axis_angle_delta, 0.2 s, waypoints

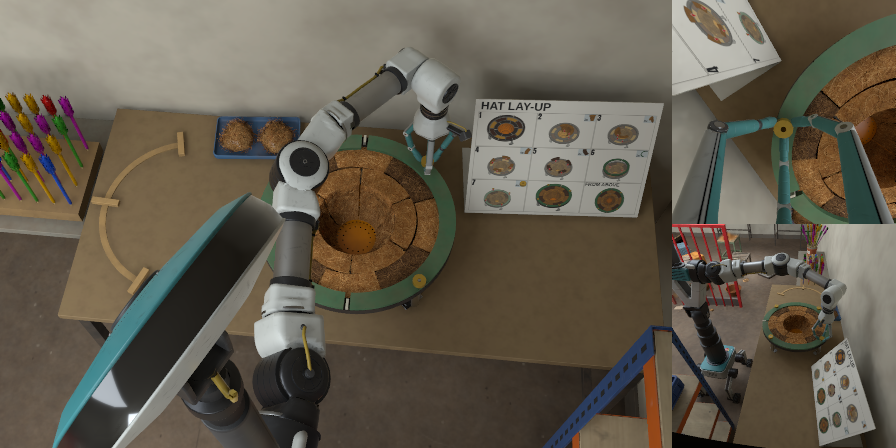R -126 -861 147, -1 0 -100, 80 60 -1, 23, tips 0 -19 199, 15 9 199, -16 9 198. Base. Camera -141 180 1748, 11 -46 -88, -98 -18 -2

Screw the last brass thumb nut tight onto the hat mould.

position: -0.1 0.0 -0.5; rotation: 0.00 0.00 -1.00 12.0; gripper: 0.9; thumb: 0.0 0.9 -0.2; index: -1.0 -0.9 -0.4; middle: 1.1 -0.8 -0.4
base: 0.0 0.0 0.0
